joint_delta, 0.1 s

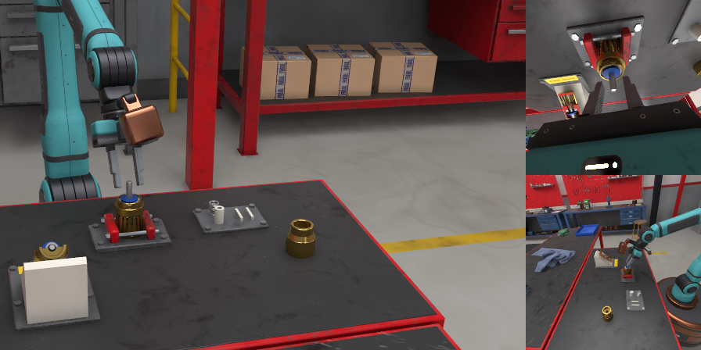R joints 10 -18 123 0 46 0, 558 -90 124, 48 -9 -88, 18 98 0, 34. Camera 1955 -809 865, -73 54 -42, 57 82 6

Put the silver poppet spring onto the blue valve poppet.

R470473496510532480504
